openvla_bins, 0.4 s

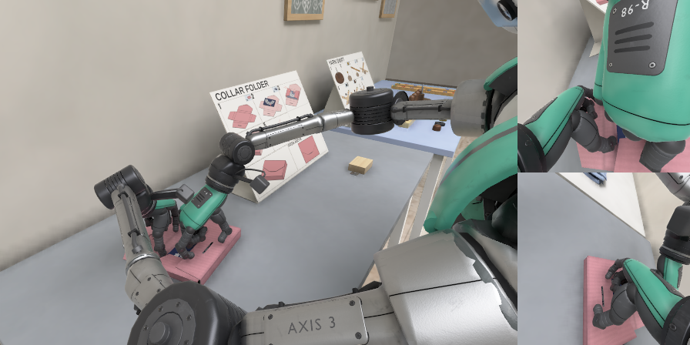R -109 160 657, 5 85 52, -80 34 -48, 37, tips 15 11 113, 15 82 114, 6 44 74, -10 41 66, -22 39 60. L -200 150 705, 5 89 45, -6 46 -89, 46, tips 13 -5 122, 15 -89 124, 6 -43 74, -10 -40 66, -22 -39 59. Base. Camera 1289, 1 -89 -46

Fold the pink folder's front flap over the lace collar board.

128 123 132 104 132 160 100 128 128 128 128 128 128 128 128 128 128 128 128 128 128 128 128 128 128 128 128 128 127 129 127 128 128 128 128 128 128 128 128 128 128 128 128 128 128 128 128
